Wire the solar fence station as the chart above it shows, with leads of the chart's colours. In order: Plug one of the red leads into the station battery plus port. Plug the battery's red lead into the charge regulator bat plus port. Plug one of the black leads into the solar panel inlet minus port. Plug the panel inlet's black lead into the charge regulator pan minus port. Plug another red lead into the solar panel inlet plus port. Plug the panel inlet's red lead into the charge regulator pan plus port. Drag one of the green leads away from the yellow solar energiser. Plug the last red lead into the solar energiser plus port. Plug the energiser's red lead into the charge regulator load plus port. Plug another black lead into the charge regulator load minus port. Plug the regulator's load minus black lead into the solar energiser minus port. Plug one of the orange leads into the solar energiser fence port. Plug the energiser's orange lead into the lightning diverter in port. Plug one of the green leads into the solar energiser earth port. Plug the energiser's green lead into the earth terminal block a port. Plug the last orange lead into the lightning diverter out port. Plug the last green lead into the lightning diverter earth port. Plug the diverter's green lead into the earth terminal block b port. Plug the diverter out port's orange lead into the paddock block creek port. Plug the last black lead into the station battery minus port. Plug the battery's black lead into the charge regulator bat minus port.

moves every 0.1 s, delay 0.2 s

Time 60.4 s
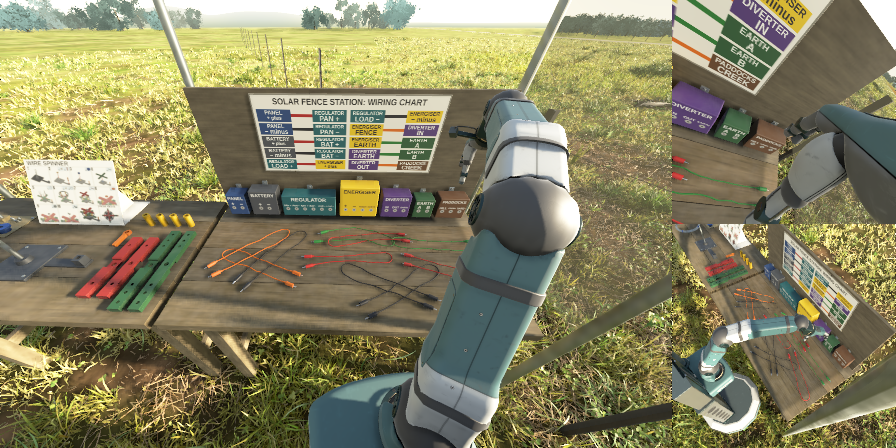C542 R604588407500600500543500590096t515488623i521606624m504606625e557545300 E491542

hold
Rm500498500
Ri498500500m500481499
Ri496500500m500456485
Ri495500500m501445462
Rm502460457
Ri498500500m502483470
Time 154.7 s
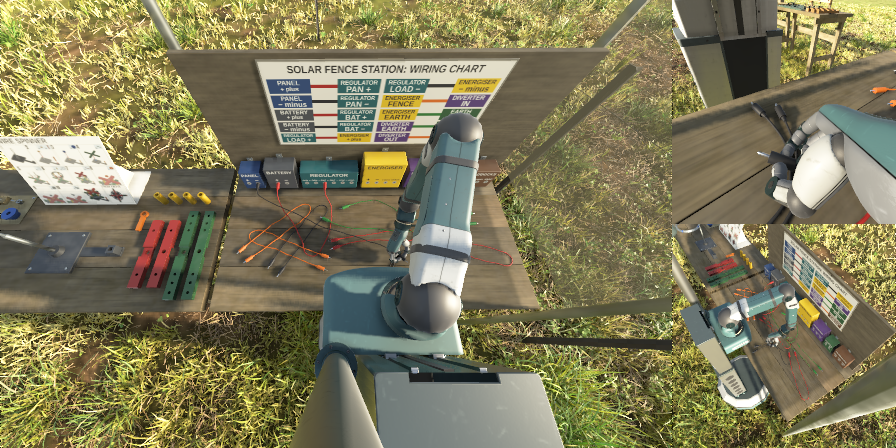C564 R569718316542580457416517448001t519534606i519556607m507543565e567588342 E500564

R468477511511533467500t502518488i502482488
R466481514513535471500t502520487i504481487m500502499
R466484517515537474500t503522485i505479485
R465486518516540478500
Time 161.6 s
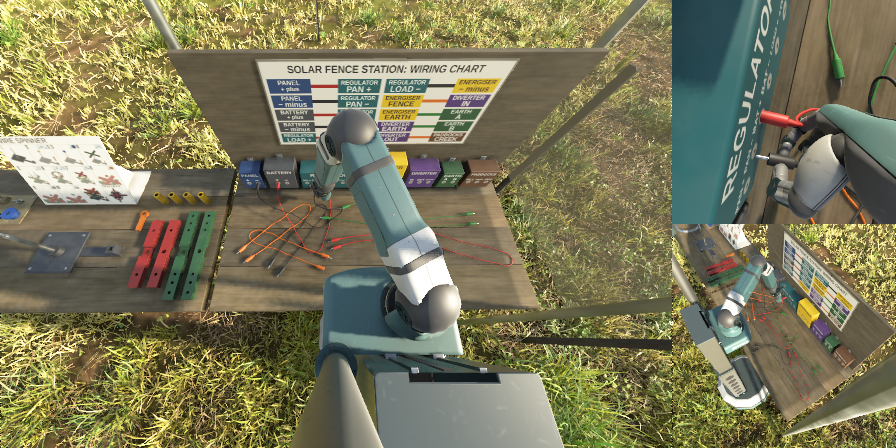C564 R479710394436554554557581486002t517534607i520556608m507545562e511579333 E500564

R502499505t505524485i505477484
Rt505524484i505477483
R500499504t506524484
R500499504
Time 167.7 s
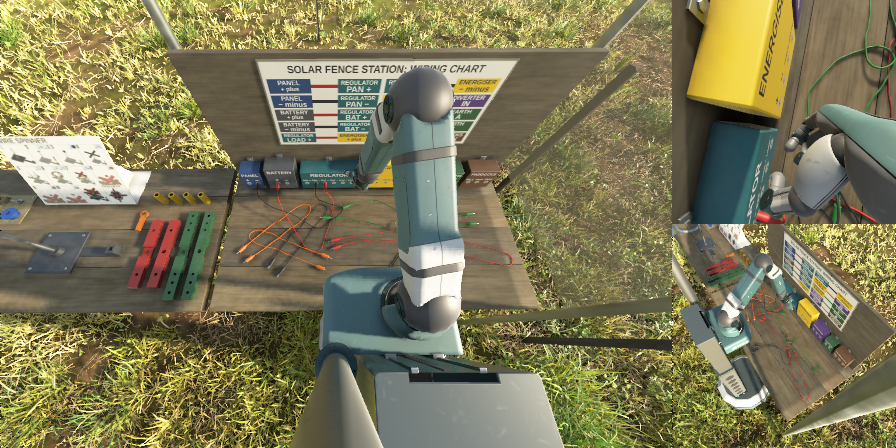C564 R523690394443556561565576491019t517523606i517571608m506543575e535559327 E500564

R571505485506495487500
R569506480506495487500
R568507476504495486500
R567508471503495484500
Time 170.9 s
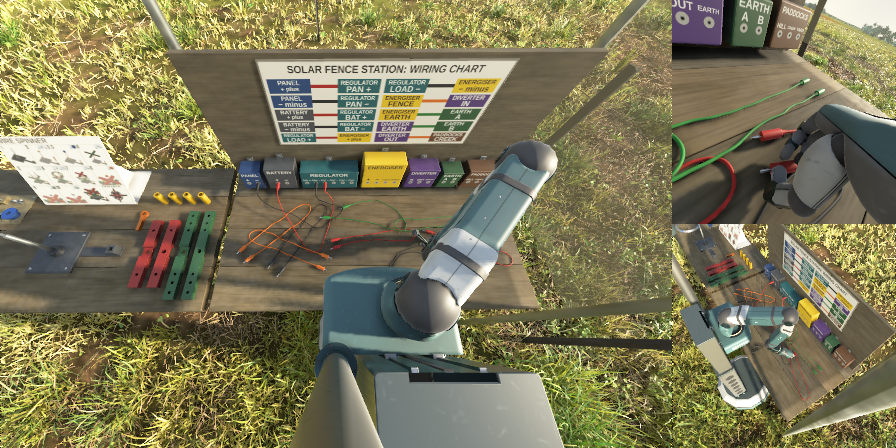C564 R600724337486594531591500542004t518531607i519557609m506543575e600592325 E500564

Rt500492500i498514498
Rt499491500i498510499
Rt499496500i499503500
R500500499
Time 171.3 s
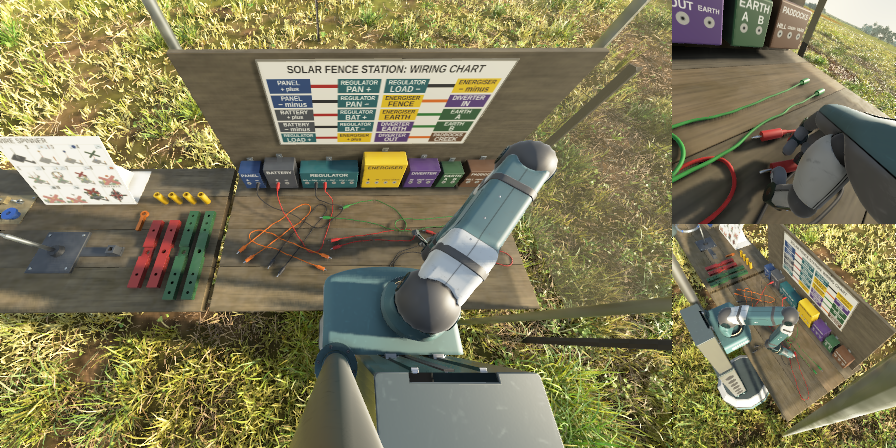C564 R600724337486594531591500542013t517528607i517567607m506543575e600592325 E500564

R500503499t500501500
R500506500i500499500
R500507500
R500506500
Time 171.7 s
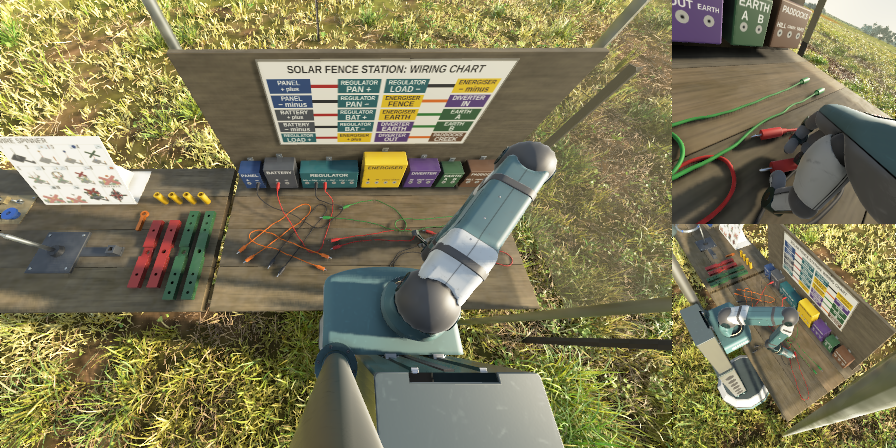C564 R600725337486594531591500542015t517526607i517568608m506543575e600592325 E500564

hold
R500502500
hold
Rm500501500
Rt501505500i501495500
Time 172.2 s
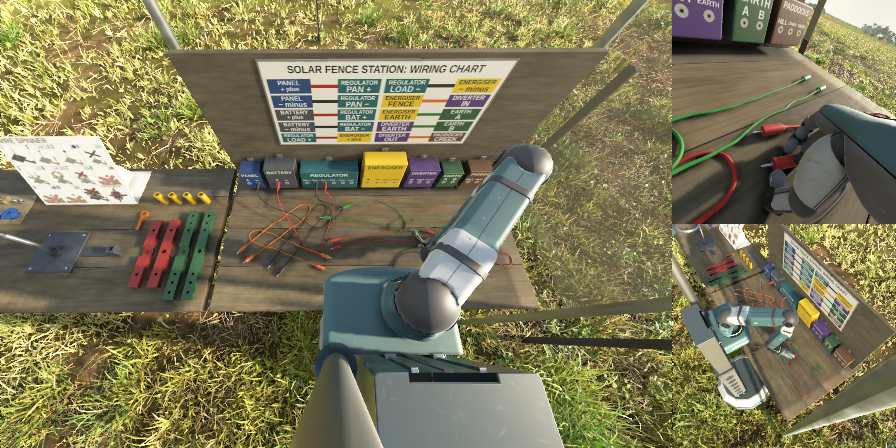C564 R600727337486594531591500542015t517526606i517568608m506543574e601594326 E500564

Rt500505500
Ri500495500m500500501
Rt500503500
Rt500503499i501496498m500499500
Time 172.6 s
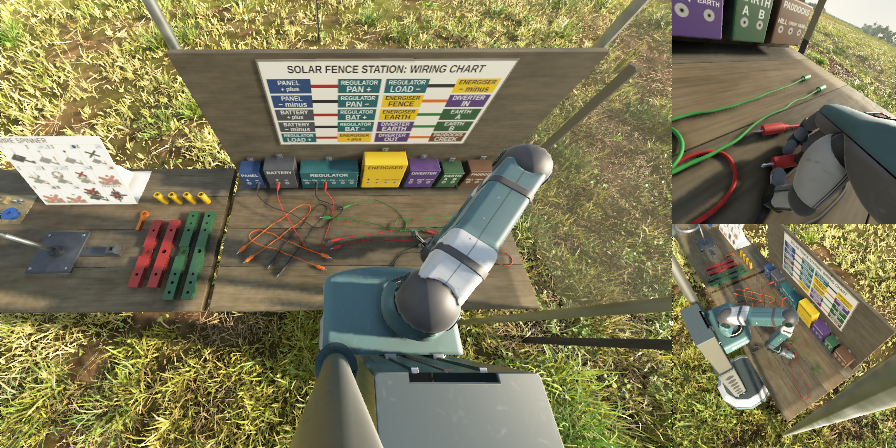C564 R600727337486594531591500542011t518528606i518564608m506544574e601594326 E500564

Rt501513494i503487493m500500497
Rt502522489i504479487m500500497
Rt503522488i504480488m500500497
Rt502519490i503484491m500500497
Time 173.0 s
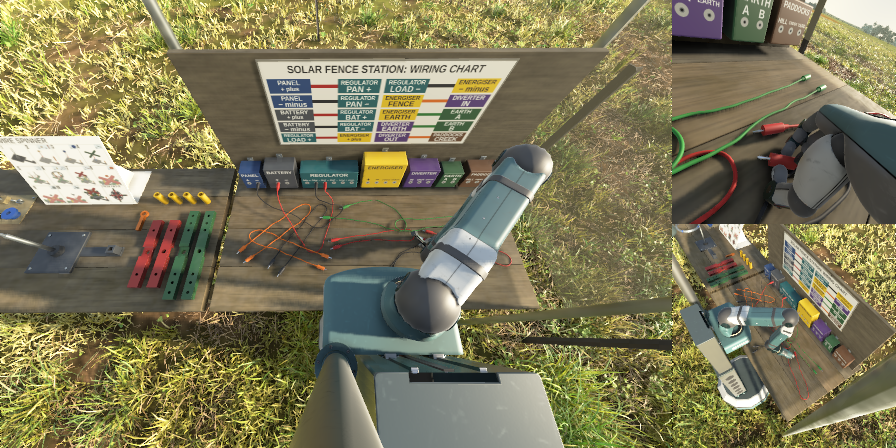C564 R600727337486594531591500542003t518533605i520557605m506543572e601594326 E500564

Rt501517491i502485492m500500497
Rt500513494i502487494m500500497
Rt500510495i502490495m500500497
Ri501489495m500500497
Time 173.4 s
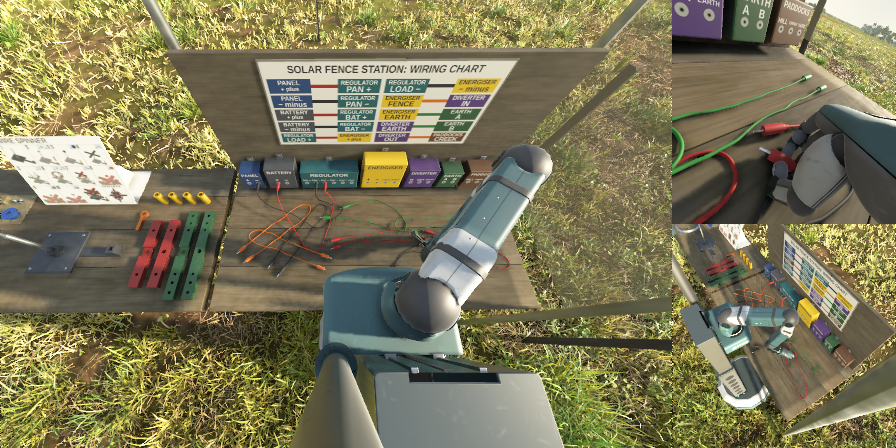C564 R600727337486594531591500542000t519535605i519557606m506544569e601595326 E500564

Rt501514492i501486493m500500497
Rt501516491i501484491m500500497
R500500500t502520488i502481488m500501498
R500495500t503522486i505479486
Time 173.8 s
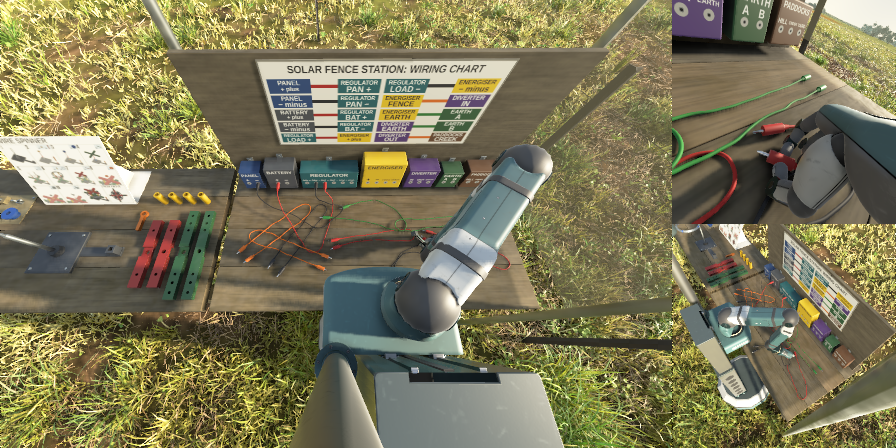C564 R600727337486594531591500542001t518534606i519557607m506544565e601595326 E500564

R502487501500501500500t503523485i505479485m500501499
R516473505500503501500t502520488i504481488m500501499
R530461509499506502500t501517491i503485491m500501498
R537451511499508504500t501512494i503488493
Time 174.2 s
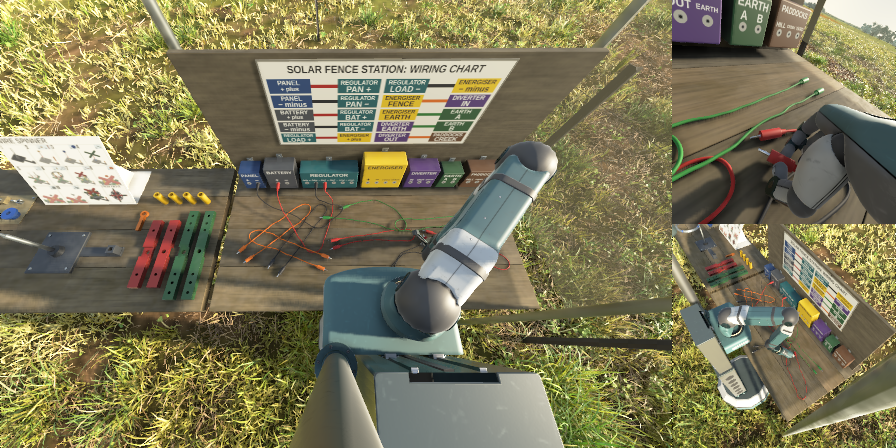C564 R601723337486594531591500541001t519535606i519556607m506545563e600592325 E500564

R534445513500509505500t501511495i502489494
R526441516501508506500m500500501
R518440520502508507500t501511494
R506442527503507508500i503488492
